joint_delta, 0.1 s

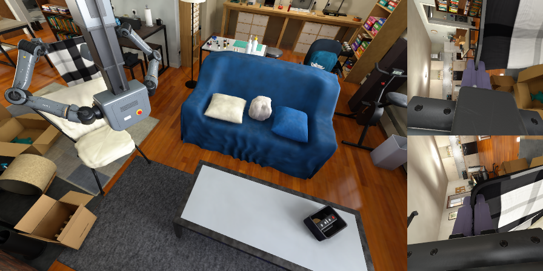R joints 112 48 -55 94 -66 -13 20, 609 -195 775, 89 43 -17, -15 -9 -99, 7. L joints 125 47 -68 97 -72 -16 35, 590 195 775, 94 -27 -22, -21 7 -97, 3. Torso joints 413. Base. Camera -1101 380 1310, 43 -52 -74, -73 -69 5

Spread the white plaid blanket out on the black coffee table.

R511488498485487494513493 L507495500494496491502498 B500500500
